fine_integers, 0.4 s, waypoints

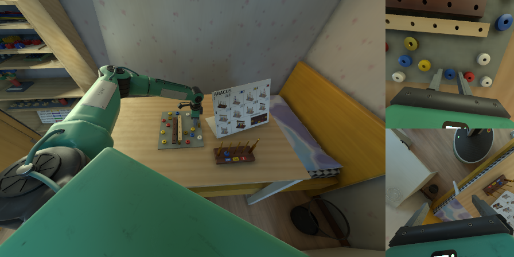R 375 -418 463, 0 0 -100, 0 100 0, 110. L 641 281 26, 0 1 -100, 90 43 0, 37. Base. Head 27 51. Camera 123 34 659, 56 29 -78, 45 -89 0
37528,-41788,46348,11,-31392,-22,11000,64140,28147,2571,-16789,-26474,-55,3704,0,0,0,4698,8886

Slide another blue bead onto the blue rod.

37512,-41793,46332,12,-31404,-16,11000,64078,28095,2322,-16796,-26477,-61,4,-11,13,-2,4668,8885
